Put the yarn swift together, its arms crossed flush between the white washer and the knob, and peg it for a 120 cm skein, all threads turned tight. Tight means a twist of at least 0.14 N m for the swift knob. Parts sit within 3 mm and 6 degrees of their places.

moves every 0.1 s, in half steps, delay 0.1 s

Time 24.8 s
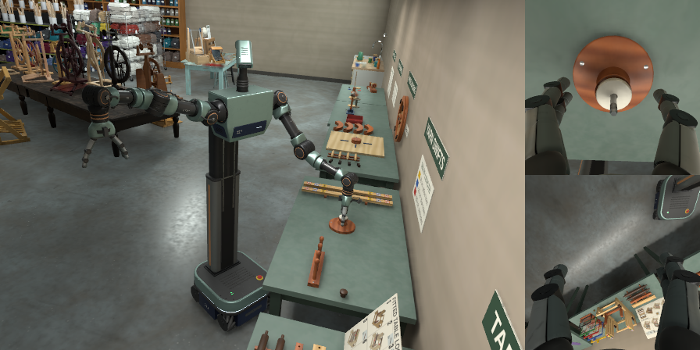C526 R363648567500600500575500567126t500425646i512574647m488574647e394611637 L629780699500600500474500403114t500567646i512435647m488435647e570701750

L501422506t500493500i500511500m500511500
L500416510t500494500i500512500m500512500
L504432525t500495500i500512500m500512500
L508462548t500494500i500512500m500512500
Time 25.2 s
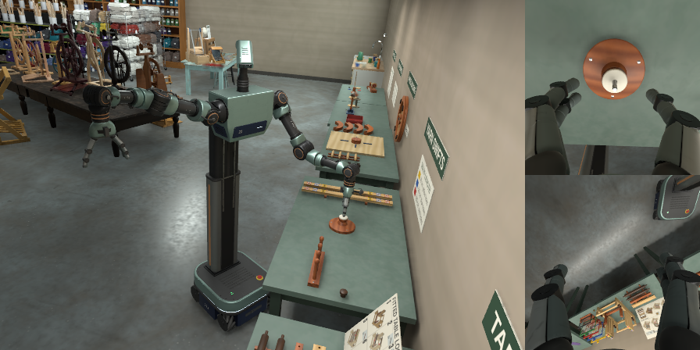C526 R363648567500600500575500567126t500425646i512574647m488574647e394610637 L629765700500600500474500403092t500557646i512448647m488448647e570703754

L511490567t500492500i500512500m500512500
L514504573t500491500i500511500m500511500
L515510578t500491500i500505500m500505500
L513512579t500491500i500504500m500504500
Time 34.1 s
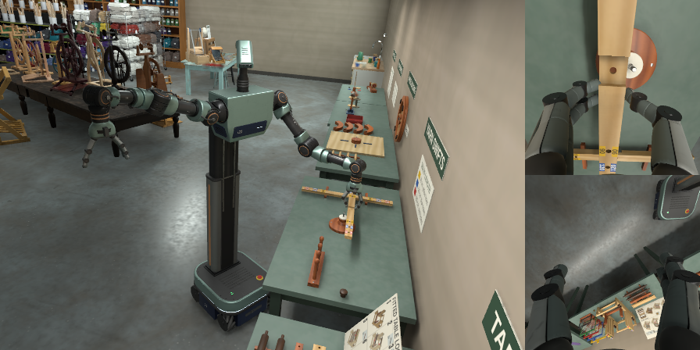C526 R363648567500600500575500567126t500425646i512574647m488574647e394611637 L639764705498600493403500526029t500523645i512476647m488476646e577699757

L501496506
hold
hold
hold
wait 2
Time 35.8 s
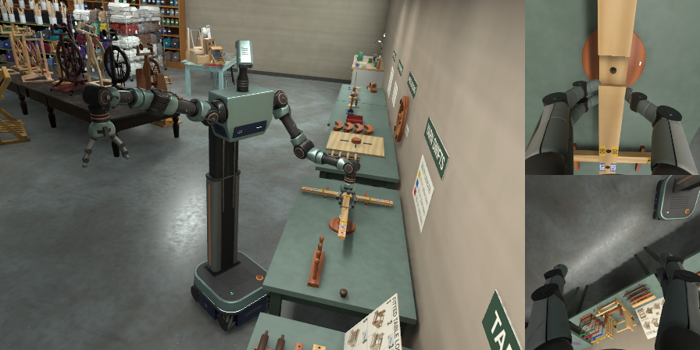C526 R363648567500600500575500567126t500425646i512574647m488574647e394610637 L631766707499600494403500526029t500523645i512476647m488476646e571704762

L500508502
L500506502
L500502502
hold
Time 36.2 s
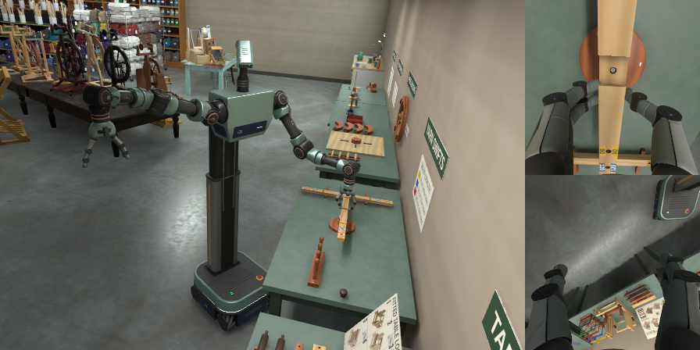C526 R363648567500600500575500567126t500425646i512574647m488574647e394610637 L631769707498600494403500526029t500523645i512476647m488476646e571705762

hold
hold
hold
L500498502
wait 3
L500506502
L500516502
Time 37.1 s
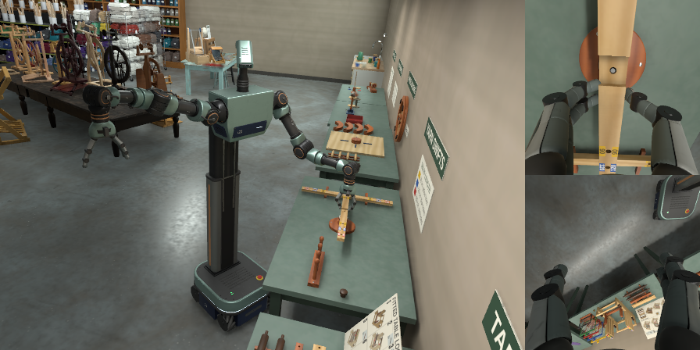C526 R363648567500600500575500567126t500425646i512574647m488574647e394610637 L631769707498600494403500526029t500523645i512476647m488476646e571705762

L500522502
L500522502
L500518502
L500514502500500500500t500477491i500520493m500519494
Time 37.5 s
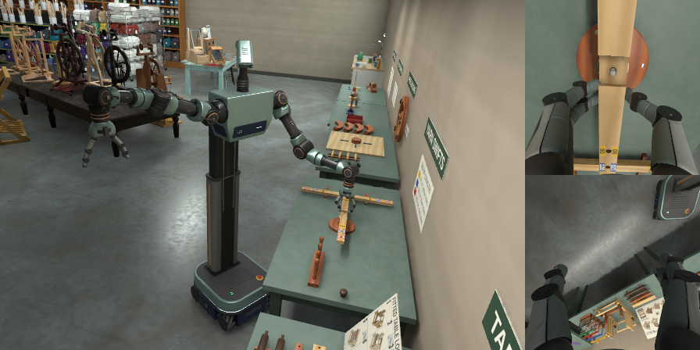C526 R363648567500600500575500567126t500425646i512574647m488574647e394610637 L630773707498600494403500526029t500523645i512476647m488476646e571705761

Lt500492497i500507498m500507498
Lt500501500i500499500m500499500
Lt500502500i500498500m500498500
Lt500502500i500497500m500497500
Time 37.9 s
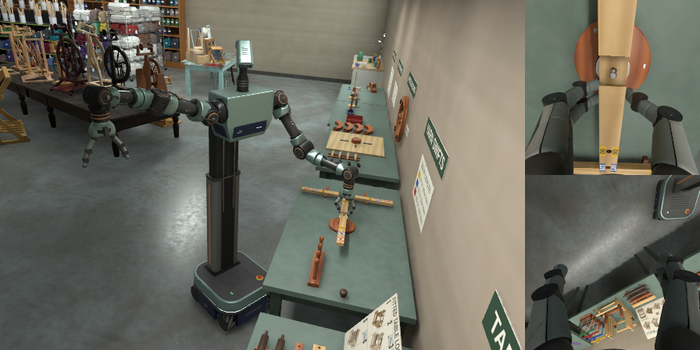C526 R363648567500600500575500567126t500425646i512574647m488574647e394610637 L631775707498600494403500526032t500524645i512475647m488475646e571704760

Lt500503500i500496500m500496500
Lt500510500i500492500m500492500
Lt500509500
Lt500506500
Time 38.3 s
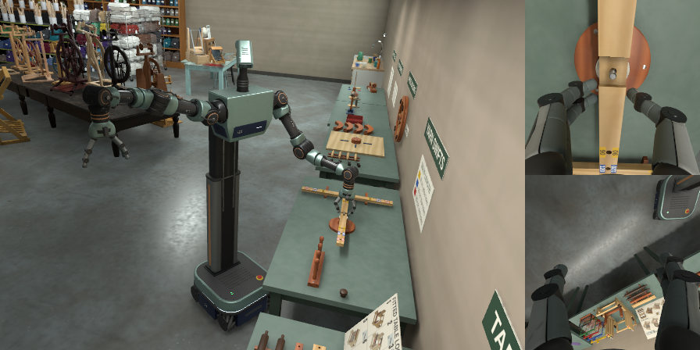C526 R363648567500600500575500567126t500425646i512574647m488574647e394610637 L630775707498600494403500526045t500531645i512469647m488469646e571705760

Lm500498500
hold
hold
L500484502
L502468502
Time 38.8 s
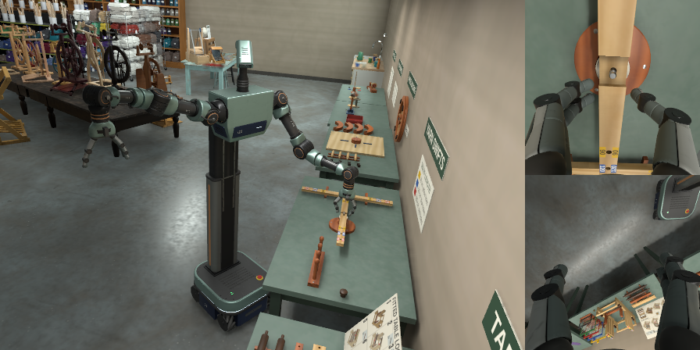C526 R363648567500600500575500567126t500425646i512574647m488574647e394610637 L630775707498600494403500526052t500535645i512466647m488466646e571705760

L501442504
L500428510500496500500
L501436531502484500500
L505460554502472502500
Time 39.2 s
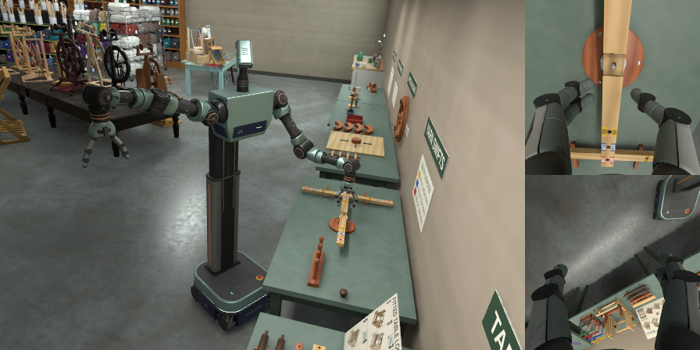C526 R363648567500600500575500567126t500425646i512574647m488574647e394610637 L631763708499600494403500523052t500535645i512466647m488466646e571705763

L508480568502464502500
L510496573502462502500
L509502575502460502500
L510502573502460502500
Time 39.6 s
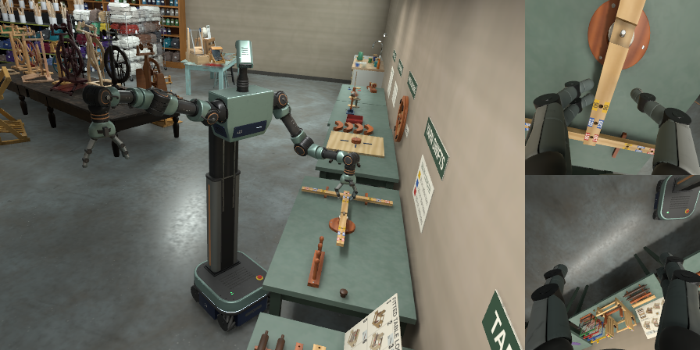C526 R363648567500600500575500567126t500425646i512574647m488574647e394610637 L632760722499600496400499498052t500535645i512466647m488466646e573705775

L508500572502460502500
L508502572502460502500
L509502575502460500500
L509502575502460500500
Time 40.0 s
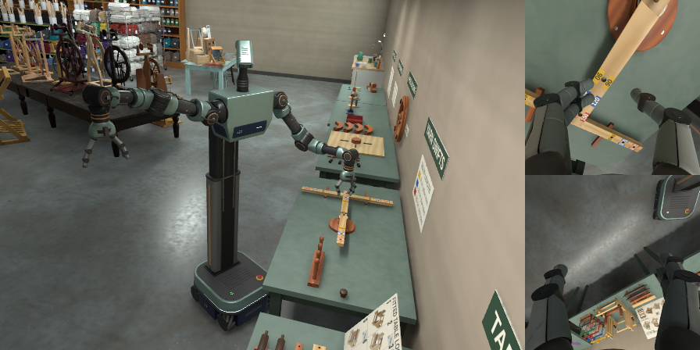C526 R363648567500600500575500567126t500425646i512574647m488574647e394611637 L634760736499600497405498468052t500535645i512466647m488466646e575703789

L510502573500462500500
L509502575500462502500
L509502577502460502500
L509502575502460500500
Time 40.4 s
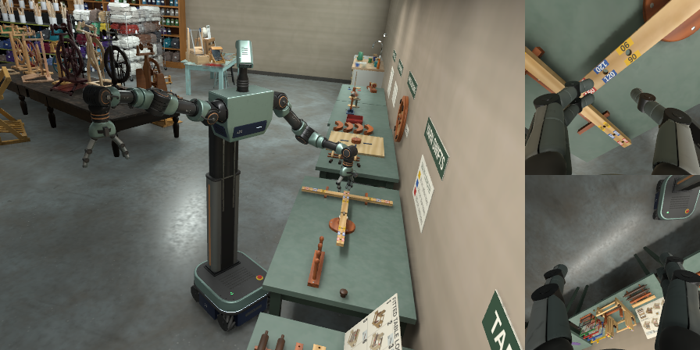C526 R363648567500600500575500567126t500425646i512574647m488574647e394611637 L637761752499600497418498443052t500535645i512466647m488466646e576697803

L509502575502460500500
L509502577502462500500
L509502579502460500500
L509502577502460500500
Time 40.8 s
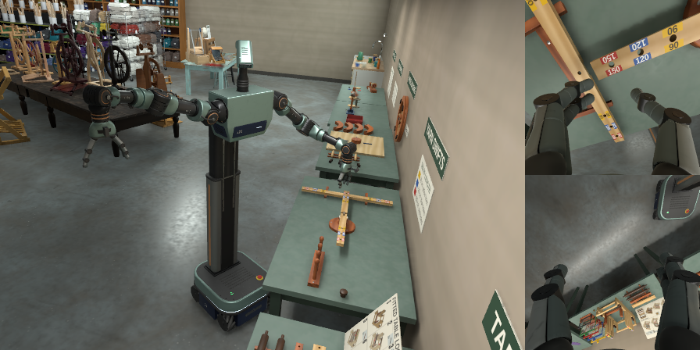C526 R363648567500600500575500567126t500425646i512574647m488574647e394611637 L639761767499600499438499422052t500535645i512466647m488466646e578688815

L507508576500460500500
L508520570500462500500
L506548550502468498500
L502572525502478500500
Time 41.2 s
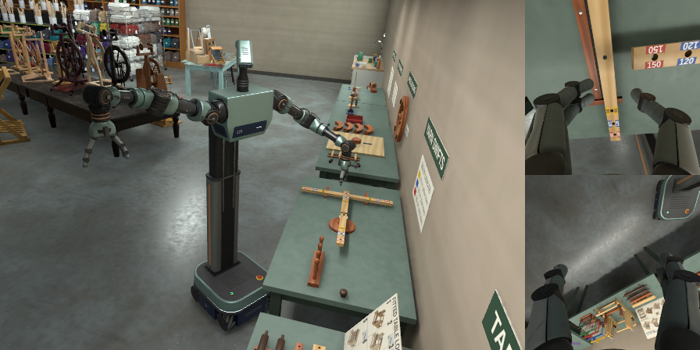C526 R363648567500600500575500567126t500425646i512574647m488574647e394610637 L641765783500600499463499407052t500535645i512466647m488466646e579679824

L499576506500486500500
L500566502500488500500
L498544500
L498524502500496498500
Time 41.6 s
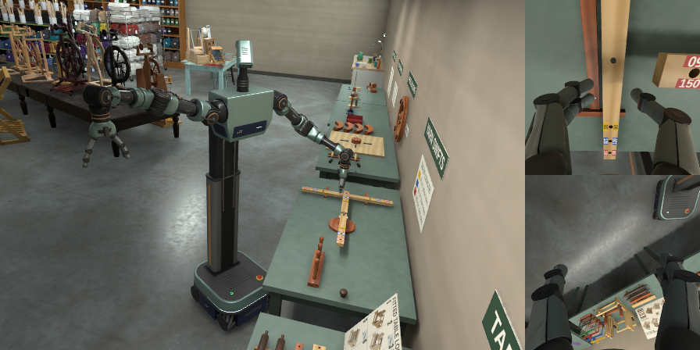C526 R363648567500600500575500567126t500425646i512574647m488574647e394610637 L641780784499600500473499404052t500535645i512466647m488466646e575690816

hold
L499502504
hold
hold
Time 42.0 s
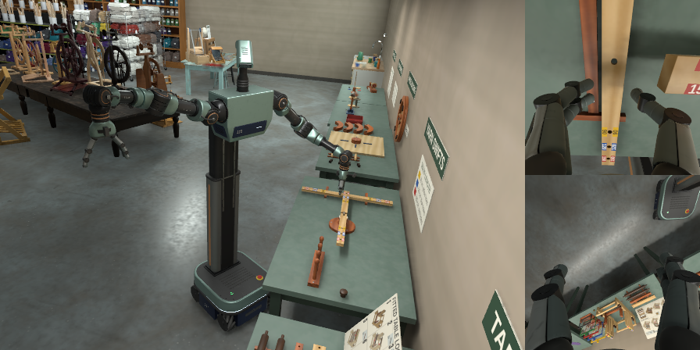C526 R363648567500600500575500567126t500425646i512574647m488574647e394610637 L641782784500600500474500403052t500535645i512466647m488466646e575692815

hold
hold
L500508500
L500516500
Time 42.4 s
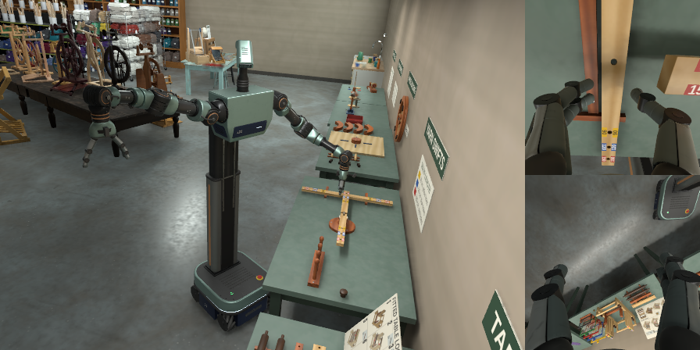C526 R363648567500600500575500567126t500425646i512574647m488574647e394611637 L641782784500600500474500403052t500535645i512466647m488466646e575692815

L500522500
L500524502t500496500i500505500m500504500
L500524502t500495500m500505500
L500518502i500505500
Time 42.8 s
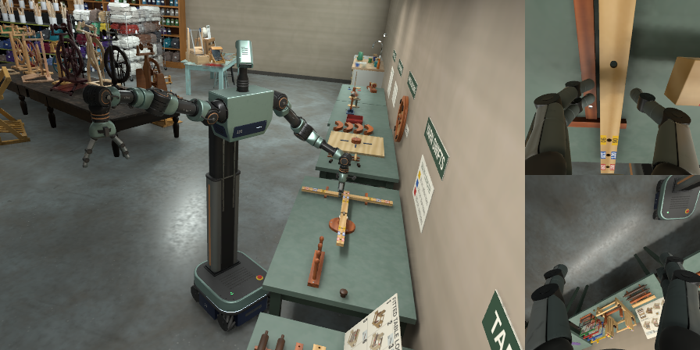C526 R363648567500600500575500567126t500425646i512574647m488574647e394610637 L641787784500600500474500403048t500533645i512468647m488468646e574694811

L498510502t500495500i500505500m500505500
Lt500495500i500506500m500505500
Lt500495500i500506500m500505500
Lt500495500i500506500m500505500
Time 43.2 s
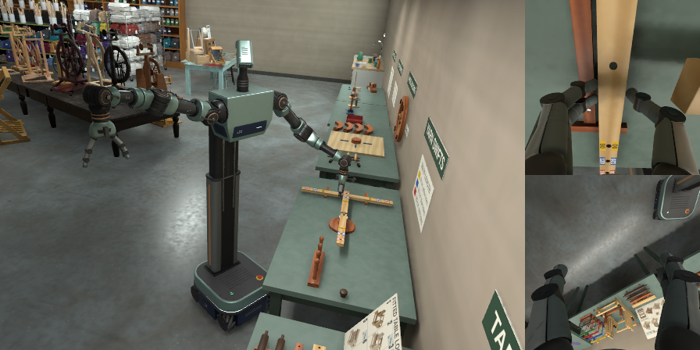C526 R363648567500600500575500567126t500425646i512574647m488574647e394610637 L641789784500600500474500403036t500527645i512474647m488473646e574696809

Lt500495500i500500499m500505500
Lt500499500i500502499m500501500
Lt500488496i500511497m500508498
Lt500477490i500521493m500518493
L500498502t500469485i500526490m500524490
L500490502m500523491
L500480502m500524491
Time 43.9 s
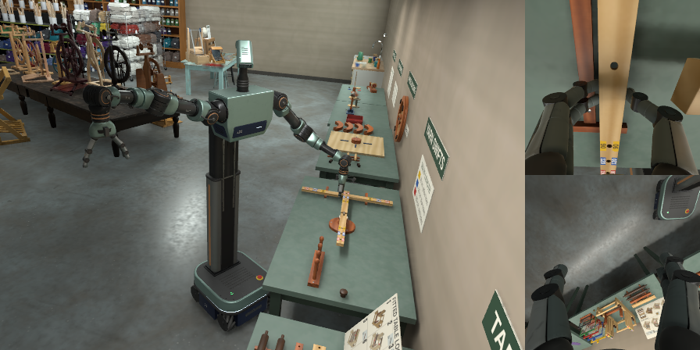C526 R363648567500600500575500567126t500425646i512574647m488574647e394611637 L641789784500600500474500403030t500524645i512477646m488477646e574696809

L500468502i500526490
L500458502
L502442502
L500432502
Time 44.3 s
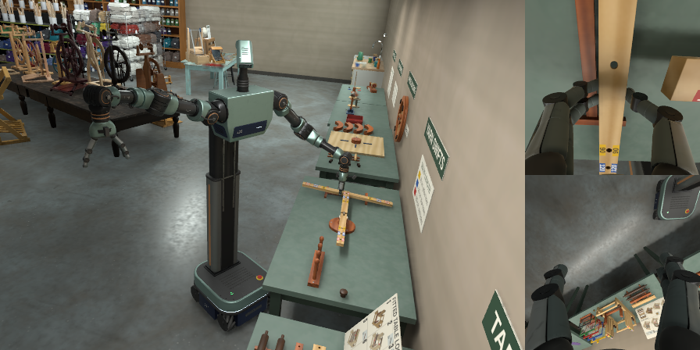C526 R363648567500600500575500567126t500425646i512574647m488574647e394610637 L641783784500600500474500403029t500523645i512477646m488477646e574693813

L498428498
L494428487
L487442457499500496500
L478460425497500491500
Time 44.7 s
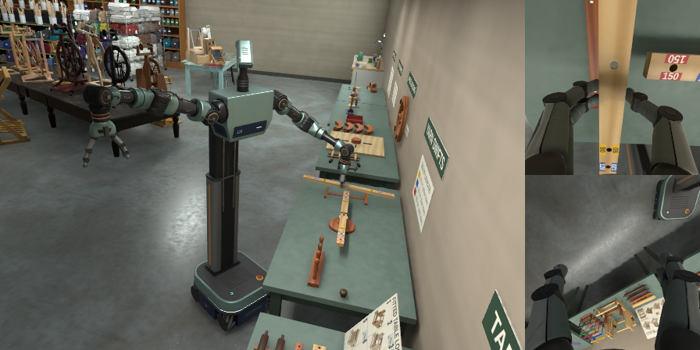C526 R363647567500600500575500567126t500425646i512574647m488574647e394610637 L641769783500600500474500403029t500523645i512477646m488477646e577683822

L472476404497500491500
L471484396497500491500
L472490394497500493500
L471492396497500493500
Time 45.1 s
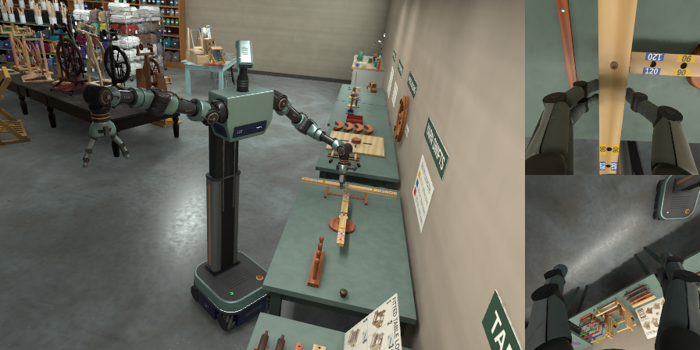C526 R363648567500600500575500567126t500425646i512574647m488574647e394610637 L636763764506600499474500403029t500523645i512477646m488477646e575689818

L470496391
L471496396
L472500394
L472502394
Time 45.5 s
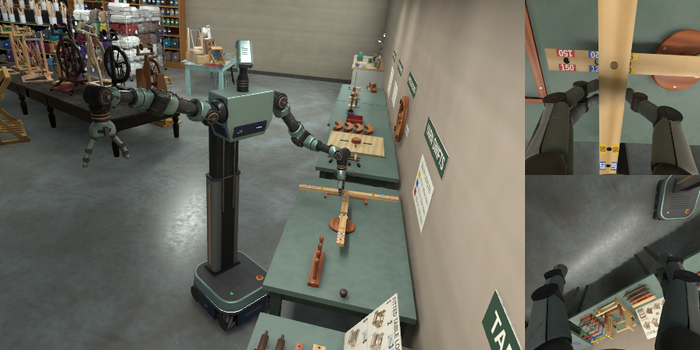C526 R363648567500600500575500567126t500425646i512574647m488574647e394610637 L630763741509600498474500403029t500523645i512477646m488477646e569703800

L473502400
L474502406
L479502423
L484502442
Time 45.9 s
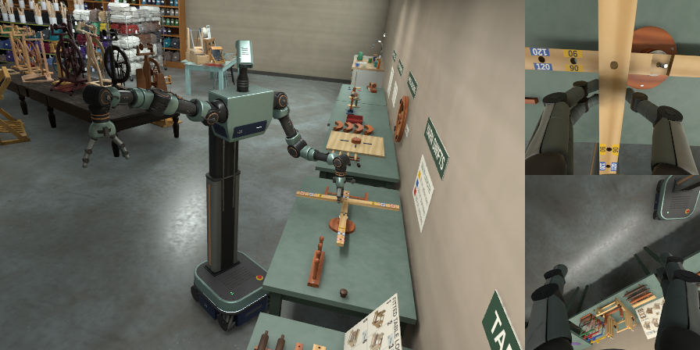C526 R363648567500600500575500567126t500425646i512574647m488574647e394610637 L624764719508600498474500403029t500523645i512477646m488477646e563711777

L488502461
L494500479
L497498491
hold
